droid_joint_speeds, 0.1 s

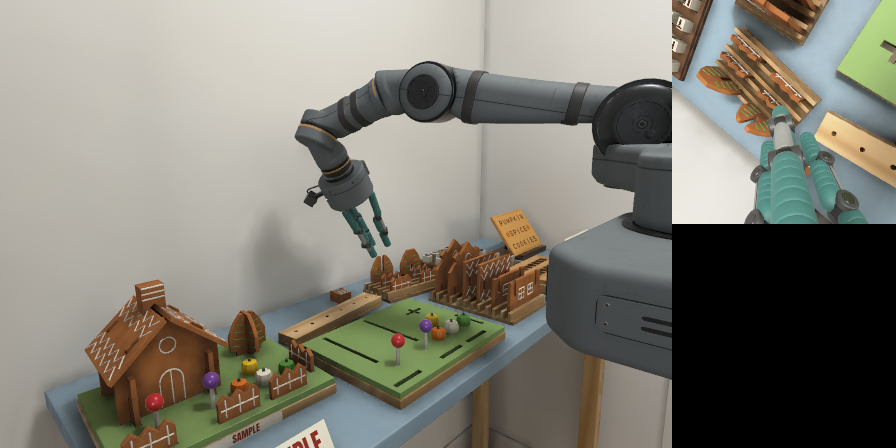R joints 52 -65 71 40 -60 94 103, 656 -161 138, 0 -53 -85, -95 26 -17, 31. Torso joints 852. Base. Camera -9 572 381, 72 -66 -19, -68 -73 -4

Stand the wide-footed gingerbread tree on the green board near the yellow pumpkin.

[-0.71, 1.26, 0.57, -0.95, 0.21, 0.25, -1.25, 0.76, 0.058, 0.000, 0.000, 0.00]
